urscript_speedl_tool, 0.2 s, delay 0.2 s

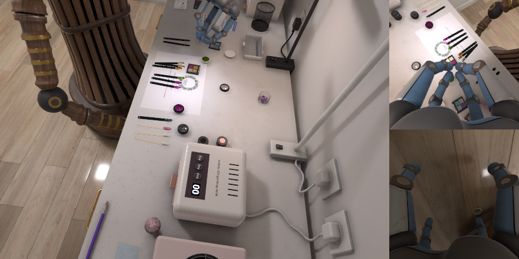R -214 1369 705, 0 100 0, -42 0 91, 195, tips 0 -110 179, 109 0 179, 0 110 178, -110 0 179. L 72 570 773, -48 76 -43, -87 -49 9, 15, tips 0 17 179, 17 0 179, 0 -17 179, -17 0 179. Camera 1442, 6 84 54, 100 -7 0

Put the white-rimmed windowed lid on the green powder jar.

speedl(in_tool([0.006, 0.048, 0.083, 0.00, 0.00, 0.00]), a=5) # right
rq_move(0) # right
set_thumb([0.000, 0.000, 0.000]) # right
set_index([0.000, 0.000, 0.000]) # right
set_middle([0.000, 0.000, 0.000]) # right
set_ring([0.000, 0.000, 0.000]) # right
speedl(in_tool([0.000, 0.000, 0.000, 0.00, 0.00, 0.00]), a=5) # left
rq_move(235) # left
set_thumb([0.000, 0.000, 0.000]) # left
set_index([0.000, 0.000, 0.000]) # left
set_middle([0.000, 0.000, 0.000]) # left
set_ring([0.000, 0.000, 0.000]) # left
